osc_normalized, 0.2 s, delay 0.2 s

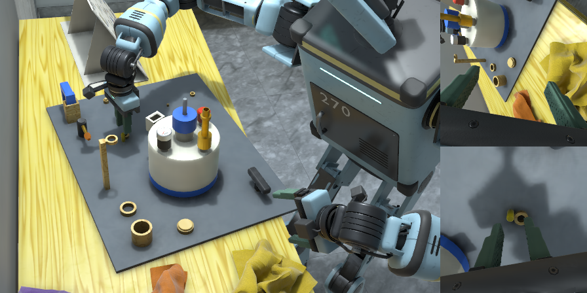R 441 -486 883, -1 0 -100, -13 -99 0, 29. L 460 106 1035, -7 -78 -62, 5 62 -79, 90. Base. Camera 1127 541 1911, -54 -52 -67, -73 68 6

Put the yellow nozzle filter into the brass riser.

[0.021, 0.007, -0.045, -0.009, -0.011, 0.015, 0.47, 0.000, 0.000, 0.000, 0.000, 0.000, 0.000, -0.64, 0.000, 0.000, 0.000]
